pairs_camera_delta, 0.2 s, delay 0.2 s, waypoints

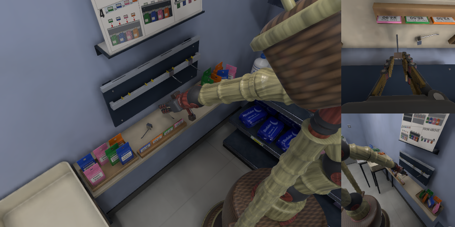R -24 -33 1094, -45 10 89, -71 56 -43, 25. Base. Camera 935, -3 -64 -77

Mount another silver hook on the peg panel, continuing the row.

position x=-3 y=-35 z=-88 rotation rx=+2.6 ry=-1.9 rz=+2.1 grip=-8 | base forward=+0 left=+0 turn_left=+0.0
